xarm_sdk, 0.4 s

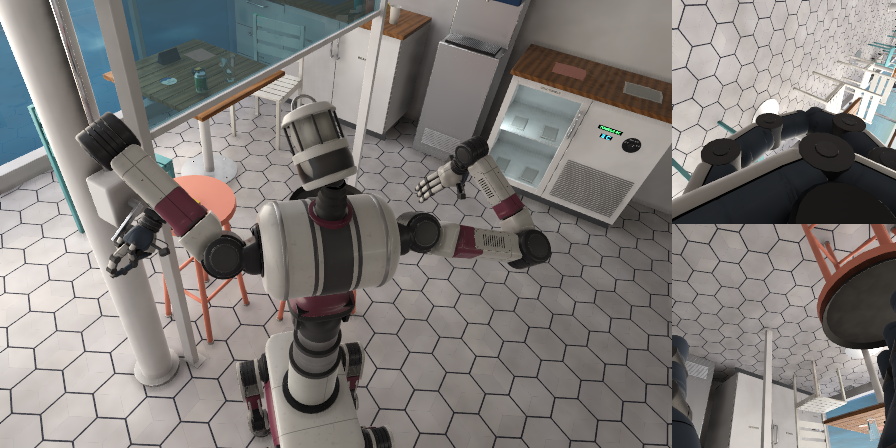R 347 -479 1109, 35 0 -94, 0 100 0, 126, tips 0 -75 145, 23 74 147, 0 74 147, -23 74 147. L 243 528 1008, -53 59 -61, -44 43 79, 0, tips 0 21 142, 23 39 40, 0 10 140, -23 39 43. Camera -658 241 2005, 69 -25 -68, -25 -96 10
right.set_servo_cartesian([347.0, -478.9, 1108.9, 180.0, 20.2, -180.0])
right.set_gripper_position(850)
right.move_thumb(0.0, -75.3, 145.1)
right.move_index(23.0, 73.7, 146.7)
right.move_middle(0.0, 73.7, 146.7)
right.move_ring(-23.0, 73.7, 146.7)
left.set_servo_cartesian([242.7, 527.7, 1008.0, 127.5, 1.8, -136.7])
left.set_gripper_position(0)
left.move_thumb(0.0, 20.6, 142.0)
left.move_index(23.0, 39.5, 39.9)
left.move_middle(0.0, 10.3, 140.1)
left.move_ring(-23.0, 38.9, 43.0)

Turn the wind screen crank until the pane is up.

right.set_servo_cartesian([348.4, -479.7, 1108.3, 179.9, 20.1, -180.0])
right.move_index(23.0, 73.6, 146.8)
right.move_middle(0.0, 73.6, 146.8)
right.move_ring(-23.0, 73.6, 146.8)
left.set_servo_cartesian([305.8, 466.5, 959.0, 124.7, 2.8, -139.0])
left.move_thumb(0.0, -5.1, 133.2)
left.move_index(23.0, -11.2, 20.3)
left.move_middle(0.0, -1.9, 20.4)
left.move_ring(-23.0, -10.3, 18.7)
